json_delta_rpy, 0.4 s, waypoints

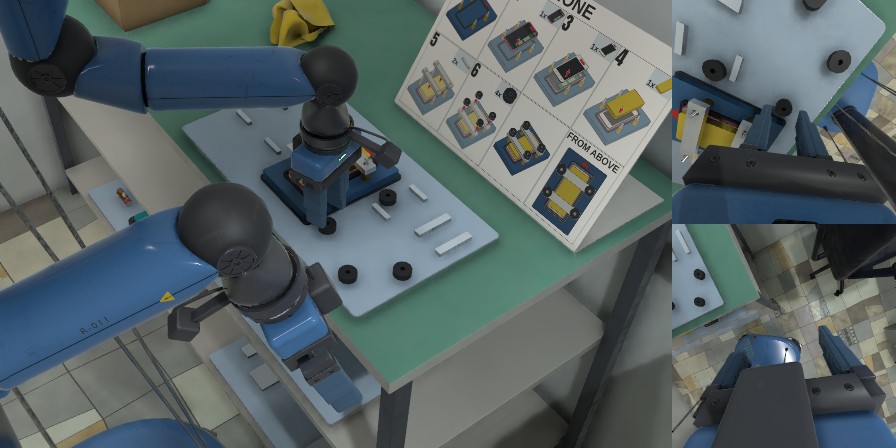R 369 -150 1025, 36 9 -93, 28 -96 2, 94. L 402 205 879, 0 0 -100, -67 -75 0, 36. Base. Camera 324 -647 1723, 8 69 -72, 100 -10 1

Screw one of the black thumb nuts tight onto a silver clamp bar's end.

{"right": {"position": {"x": 0.1, "y": 0.3, "z": 0.0}}, "left": {"position": {"x": 1.4, "y": 0.5, "z": -27.6}, "rotation": {"roll": -0.2, "pitch": -0.1, "yaw": 0.0}}, "base": {"forward": 0.0, "left": 0.2, "turn_left": 0.0}}
